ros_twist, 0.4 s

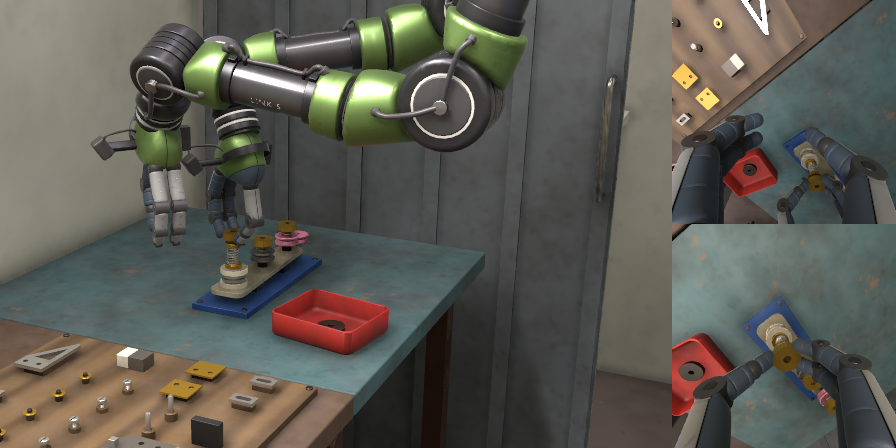R 565 63 112, 15 -10 -98, 84 -50 18, 18, tips 0 -17 143, 12 18 146, -12 18 146. L 600 200 153, 0 0 -100, 73 -68 0, 46, tips 0 32 146, 12 -31 146, -12 -31 147. Base. Camera -99 1277 560, 37 -88 -30, -92 -39 2

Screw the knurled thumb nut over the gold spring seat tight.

right_twist: {linear: {x: 0.007, y: 0.001, z: 0.000}, angular: {x: 0.00, y: -0.02, z: -2.24}}
right_gripper: {position: 0.004}
right_thumb: {thumb_x: 0.000, thumb_y: 0.000, thumb_z: 0.000}
right_index: {index_x: 0.000, index_y: 0.000, index_z: 0.000}
right_middle: {middle_x: 0.000, middle_y: 0.000, middle_z: 0.000}
left_twist: {linear: {x: 0.000, y: 0.000, z: 0.000}, angular: {x: 0.00, y: 0.00, z: 0.00}}
left_gripper: {position: 0.046}
left_thumb: {thumb_x: 0.000, thumb_y: 0.000, thumb_z: 0.000}
left_index: {index_x: 0.000, index_y: 0.000, index_z: 0.000}
left_middle: {middle_x: 0.000, middle_y: 0.000, middle_z: 0.000}
cmd_vel: {linear: {x: 0.000, y: 0.000}, angular: {z: 0.000}}
